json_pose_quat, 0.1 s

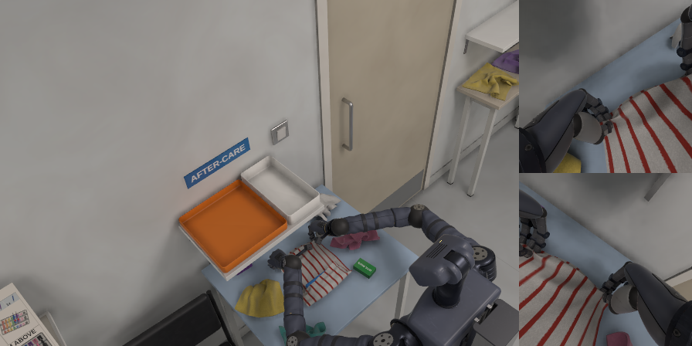R 681 -36 34, 11 9 -99, 99 0 11, 0, tips 10 48 120, 19 54 125, 3 60 127, -13 49 122, -27 51 109. L 696 139 14, 10 -12 -99, -99 0 -10, 3, tips 16 -40 122, 20 -57 124, 4 -59 124, -12 -56 121, -28 -58 110. Base. Camera -274 777 1763, 60 -37 -71, -63 -77 -13
{"right": {"position": [0.681, -0.036, 0.034], "rotation": [0.005, 0.703, 0.707, 0.070], "gripper": 0.000, "thumb": [0.010, 0.048, 0.120], "index": [0.019, 0.054, 0.125], "middle": [0.003, 0.060, 0.127], "ring": [-0.013, 0.049, 0.122], "little": [-0.027, 0.051, 0.109]}, "left": {"position": [0.696, 0.139, 0.014], "rotation": [0.007, 0.702, -0.707, 0.081], "gripper": 0.003, "thumb": [0.016, -0.040, 0.122], "index": [0.020, -0.057, 0.124], "middle": [0.004, -0.059, 0.124], "ring": [-0.012, -0.056, 0.121], "little": [-0.028, -0.058, 0.110]}, "base": [0.000, 0.000, 0.000]}

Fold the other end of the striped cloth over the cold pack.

{"right": {"thumb": [0.019, 0.072, 0.107], "index": [0.020, 0.035, 0.116], "middle": [0.005, 0.046, 0.120]}, "left": {"position": [0.696, 0.139, 0.015], "gripper": 0.006, "thumb": [0.015, -0.038, 0.123], "index": [0.020, -0.058, 0.124], "middle": [0.004, -0.059, 0.125], "ring": [-0.012, -0.055, 0.121], "little": [-0.028, -0.057, 0.110]}}
